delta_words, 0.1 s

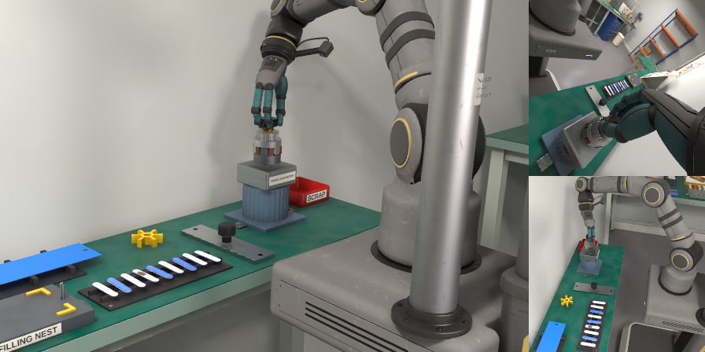R 19 277 1308, 1 100 0, -45 1 -90, 19, tips 25 26 103, 20 55 104, 5 59 104. Base. Camera 1264, 1 28 96, 100 -3 0

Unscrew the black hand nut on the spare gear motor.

R left 1 down 1 away 1 tipaway 0 close 15t490515495i499494499m500494499 B500500500
